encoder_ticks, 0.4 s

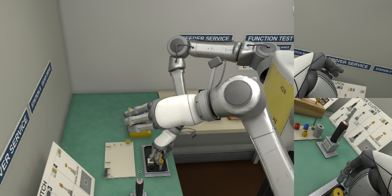R joints 82 40 -127 116 -2 -46 116, 517 -38 886, 4 2 -100, 81 58 4, 31, tips 15 27 134, 26 74 135, 6 74 135, -11 43 71. L joints 45 75 -6 135 68 -79 105, 586 266 1394, 34 -66 -67, -90 -43 -3, 104, tips 9 10 133, 25 -112 135, 7 -113 135, -11 -113 131. Torso joints 833. Camera 600 762 1776, 0 -83 -56, -100 -2 4
2977,2502,598,3372,2022,1521,3366,31,15,27,134,26,74,135,6,74,135,-11,43,71,2561,2899,1974,3581,2825,1148,3242,104,9,10,133,25,-112,135,7,-113,135,-11,-113,131,833

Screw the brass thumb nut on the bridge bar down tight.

2954,2550,666,3168,1812,2110,3088,31,14,28,134,26,74,135,6,74,135,-11,43,71,2560,2899,1975,3581,2826,1148,3242,104,9,10,133,25,-112,135,7,-113,135,-11,-113,131,833
